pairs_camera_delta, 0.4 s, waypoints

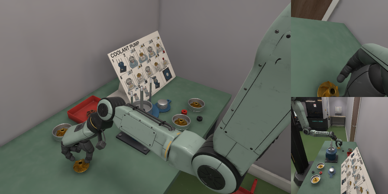R -238 220 774, -5 81 58, -99 -10 5, 19, tips 20 29 149, 20 83 150, 8 52 90, -13 48 79. Camera 678, 1 -82 -58

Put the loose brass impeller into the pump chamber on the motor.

position x=+0 y=+14 z=+10 rotation rx=-0.1 ry=+0.1 rz=+0.0 grip=-1 thumb thumb_x=+0 thumb_y=+1 thumb_z=+0 index index_x=+0 index_y=+1 index_z=+0 middle middle_x=+0 middle_y=-1 middle_z=+0 ring ring_x=+0 ring_y=+0 ring_z=+0
